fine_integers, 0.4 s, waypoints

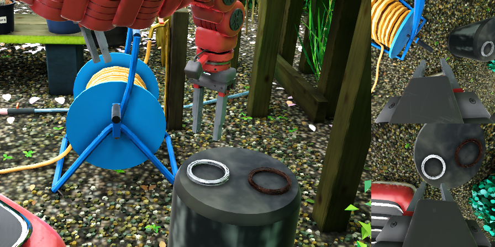R 457 -369 449, -1 1 -100, 0 -100 -1, 38. L 551 20 488, 12 -29 -95, -12 -95 27, 38. Camera -226 -768 857, 75 49 -45, 57 -82 6
45651,-36874,44859,-31313,30,126,3801,55060,2011,48807,28460,-1531,1986,3827

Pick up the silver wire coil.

48094,-40635,38500,-31410,5,13,3801,51219,-5046,47052,23619,-3293,4333,3827
